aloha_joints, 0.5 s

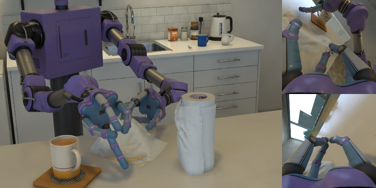R joints 51 18 62 9 -42 -141, 954 -526 1187, 93 -30 -21, -11 31 -94, 134, tips 0 -15 179, 15 0 179, 0 138 162, -15 0 179. L joints 68 -21 15 100 -84 110, 732 -279 1102, -3 -99 -14, 0 -14 99, 0, tips 0 13 183, 115 0 177, 4 -1 180, -116 0 177. Camera 1782 -1286 1633, -67 69 -29, 72 69 -2
[1.182, -0.364, 0.255, 1.750, -1.471, 1.928, 0.00, 0.000, 0.013, 0.183, 0.115, 0.000, 0.177, 0.004, -0.001, 0.180, -0.116, 0.000, 0.177, 0.881, 0.321, 1.075, 0.156, -0.735, -2.452, 0.68, 0.000, -0.015, 0.179, 0.015, 0.000, 0.179, 0.000, 0.138, 0.162, -0.015, 0.000, 0.179]

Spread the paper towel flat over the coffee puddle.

[1.181, -0.364, 0.255, 1.750, -1.471, 1.928, 0.00, 0.000, -0.025, 0.155, 0.116, 0.000, 0.176, 0.000, 0.043, 0.143, -0.116, 0.000, 0.177, 0.881, 0.321, 1.076, 0.156, -0.736, -2.450, 0.68, 0.000, -0.014, 0.178, 0.015, 0.000, 0.179, 0.000, 0.138, 0.161, -0.015, 0.000, 0.179]
